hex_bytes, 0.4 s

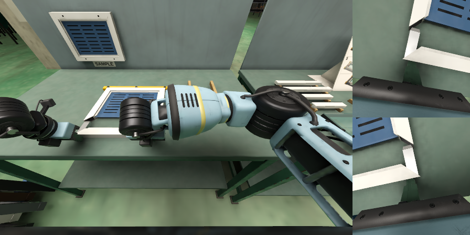R -91 391 252, 0 94 34, 100 0 -1, 0. L -381 390 252, 0 94 34, 100 0 0, 0. Base. Head 0 47. Camera 408, 0 73 68, 100 0 0

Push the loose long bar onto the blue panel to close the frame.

8E57FB854800800800FFF8EF80184B800800800FFF800800800800800
